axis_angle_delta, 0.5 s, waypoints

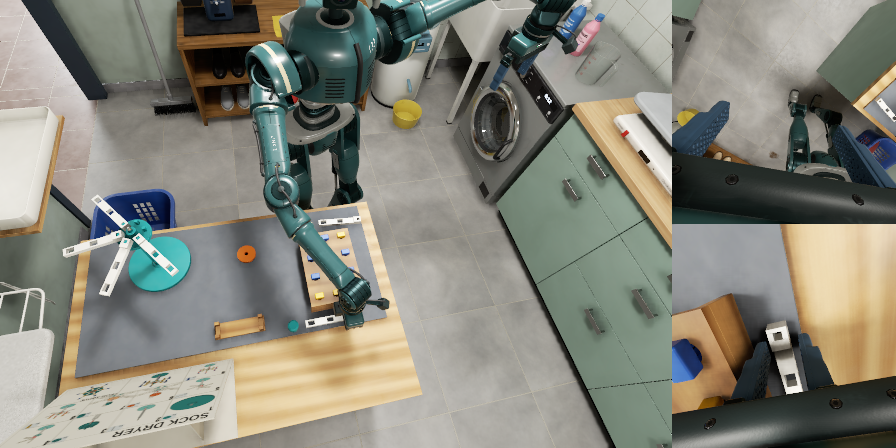R 606 -341 36, 0 0 -100, 91 -42 0, 31. L 414 302 463, 0 0 -100, 0 -100 0, 110. Base. Camera 760 -591 1070, -35 34 -87, 59 80 7

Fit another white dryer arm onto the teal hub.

right position: 0.0 0.0 -1.3
base: 0.0 0.0 0.0
